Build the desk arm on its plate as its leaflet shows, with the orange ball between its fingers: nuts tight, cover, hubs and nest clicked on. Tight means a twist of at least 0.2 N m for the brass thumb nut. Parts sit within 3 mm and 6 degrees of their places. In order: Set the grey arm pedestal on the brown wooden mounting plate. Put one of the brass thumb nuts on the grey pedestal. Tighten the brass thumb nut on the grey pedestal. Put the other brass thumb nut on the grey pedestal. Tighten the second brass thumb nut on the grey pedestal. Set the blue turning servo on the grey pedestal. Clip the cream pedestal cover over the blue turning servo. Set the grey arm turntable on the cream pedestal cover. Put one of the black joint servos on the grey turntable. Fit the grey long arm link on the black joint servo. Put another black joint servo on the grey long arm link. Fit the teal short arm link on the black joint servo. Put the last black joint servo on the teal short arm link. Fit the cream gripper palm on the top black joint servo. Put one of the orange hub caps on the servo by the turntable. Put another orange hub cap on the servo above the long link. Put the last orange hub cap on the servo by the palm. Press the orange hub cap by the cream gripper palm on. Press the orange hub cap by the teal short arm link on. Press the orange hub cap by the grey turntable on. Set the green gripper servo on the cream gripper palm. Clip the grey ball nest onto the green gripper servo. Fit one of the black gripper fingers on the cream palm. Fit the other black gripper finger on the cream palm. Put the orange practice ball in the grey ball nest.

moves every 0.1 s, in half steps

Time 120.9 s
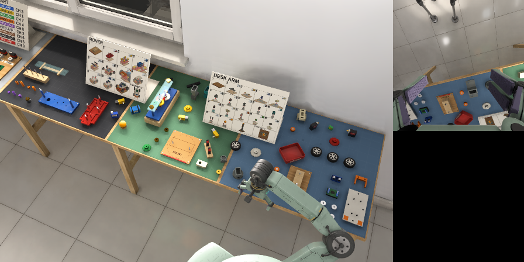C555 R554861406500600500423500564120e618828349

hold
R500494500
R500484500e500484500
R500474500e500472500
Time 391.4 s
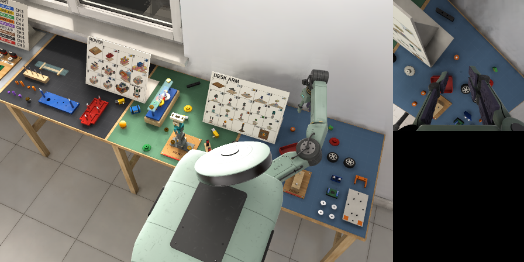C555 R628868530497600508596500529043e608822439

R506598504495508498500
R496596510495512498500
R487596514495516498500
R481598517493516499500
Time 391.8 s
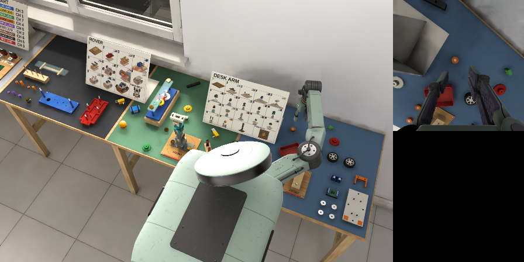C555 R627889532499600504598500520043e610831441

R479594518493516499500
R481590517495516498500
R488574512497510499500
R493554505
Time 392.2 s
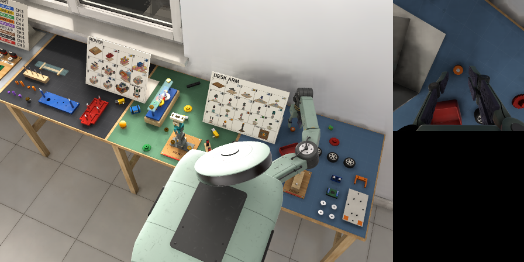C555 R624907535500600500599500511043e610839446

R499526503500502500500
R498506501
hold
hold
hold
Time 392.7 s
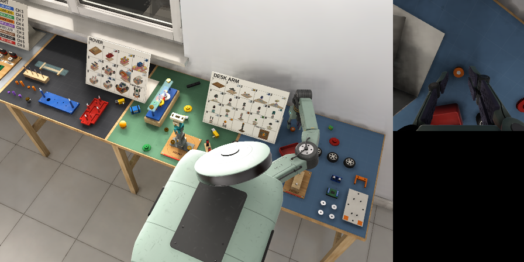C555 R623909536500600500599500510043e610841446

hold
hold
R502512499
R502526499
R500530500
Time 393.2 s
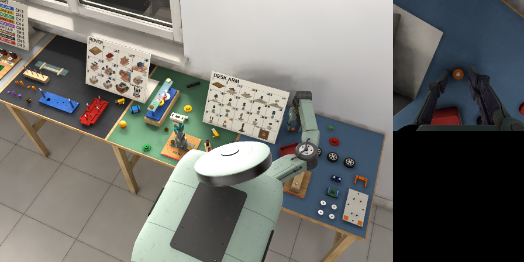C555 R623913535500600500599500510043e611842446

R500524500
R500514500
hold
hold
R500500500500500500471
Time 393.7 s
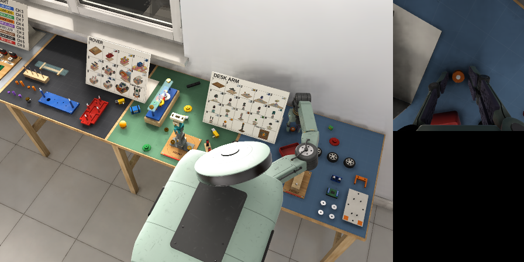C555 R623915535500600500599500510043e611844446

hold
hold
hold
hold
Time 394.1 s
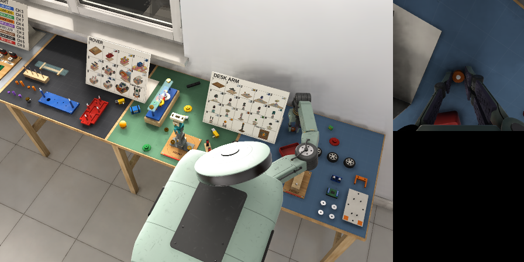C555 R623915535500600500599500510025e611844447

hold
hold
hold
hold
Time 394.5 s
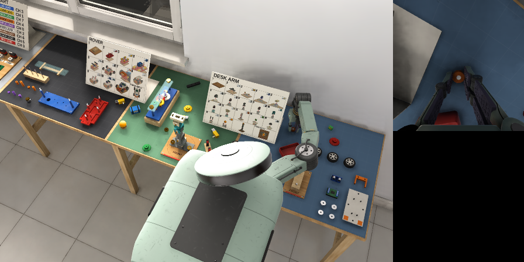C555 R623915535500600500599500510024e611844447

hold
R500474500
R502448499
R506422498502500499500
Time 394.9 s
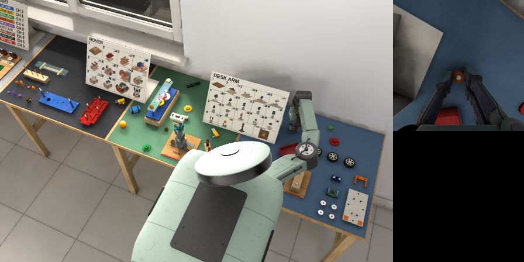C555 R624910535500600500599500510024e611841446

R512412497506502499500
R524408494512504502500
R533406490516506502500
R525406494510510502500
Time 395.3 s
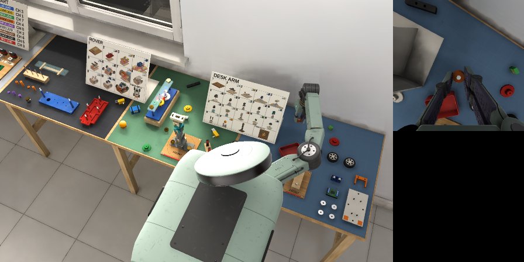C555 R628890534500600508600500508024e611832440

R515404500500514500500
R497406508491518499500
R487404510485524500500
R487406510487526501500
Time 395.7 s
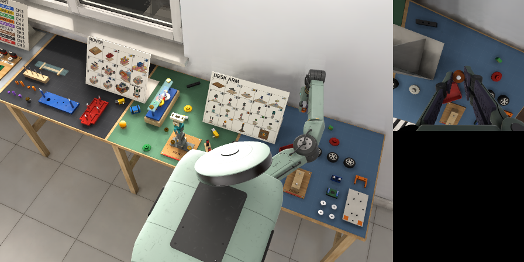C555 R629869535500600504600500493024e605823447

R489404511494526501500
R495404509502528499500
R501412506509528496500
R504426505511524495500
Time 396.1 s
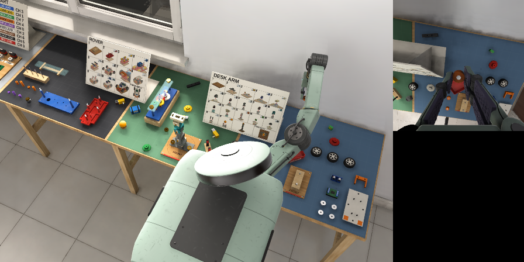C555 R627848537501600505596500473023e597815454

R504446505509518496500
R502474504506510498500
R501492502
hold
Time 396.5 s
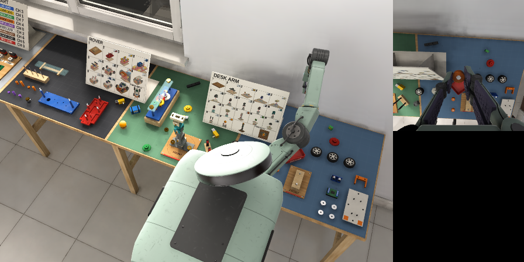C555 R628841537504600509593500464023e595812453

hold
hold
B496497500
B488491500
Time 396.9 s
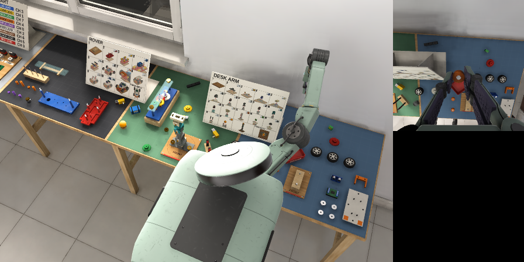C555 R628841537504600509594500465023e595812453

B480483500
B472476500
B465471500
B460468500
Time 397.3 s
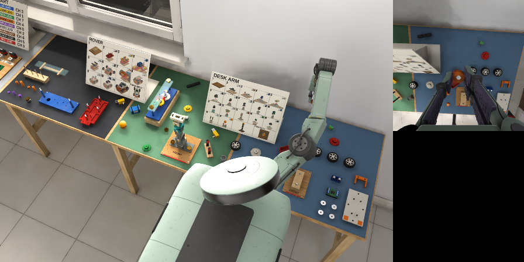C555 R633841520504600509593500465023e599812439

B455464500
B453461500
B451459501
B453461501
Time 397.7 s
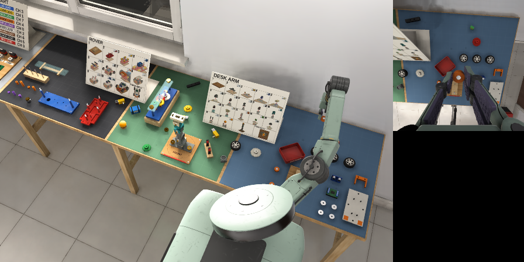C555 R640840494504600509594500465023e606812413

B454462500
B457465500
B461468500
B467473500
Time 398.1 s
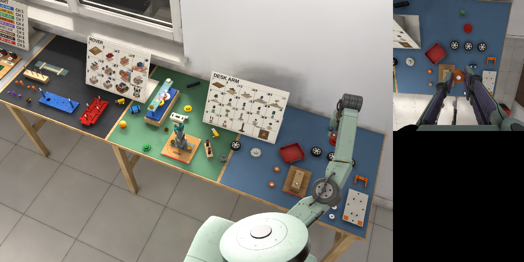C555 R646840471504599509594500465023e612812389

B473478500
B481484500
R499502503 B489491500
hold
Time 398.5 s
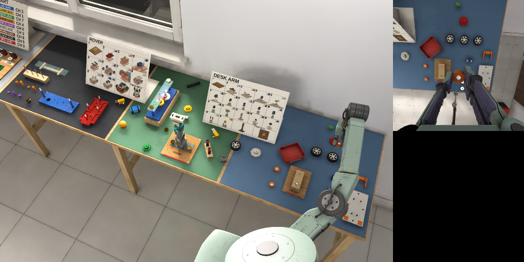C555 R649840462504599509594500465024e616812378

hold
hold
hold
hold
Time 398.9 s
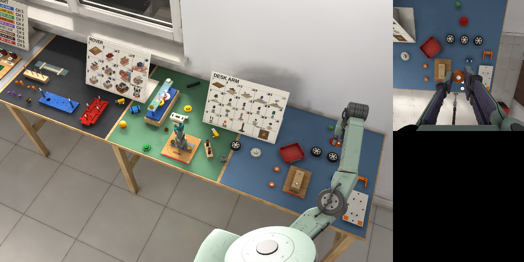C555 R648841462504600509594500465024e615812378

hold
hold
R474502505506500498500
R443504509511500495500e528500453
R415502510515500494500e538516451
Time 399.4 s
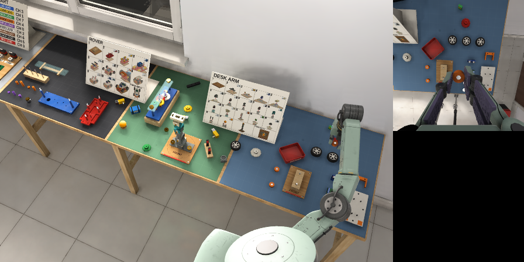C555 R643841463506599513594499465024e618812373

R401504512517502495500e539528459
R394504512520502496500e530522468
R391504514522500495500e521524482
R391504516519500494500e512522497
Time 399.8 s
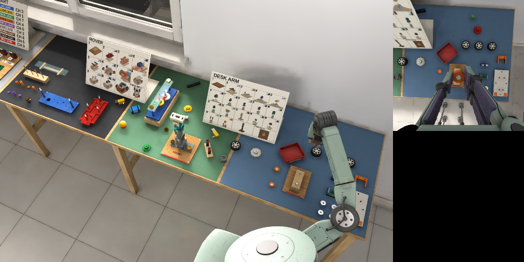C555 R620842466512595528593499464024e625817366

R396504516519500494500e509526511
R391504516519500494500e503520516
R391504514521500493500e495508519
R391504514518500492500e491514534
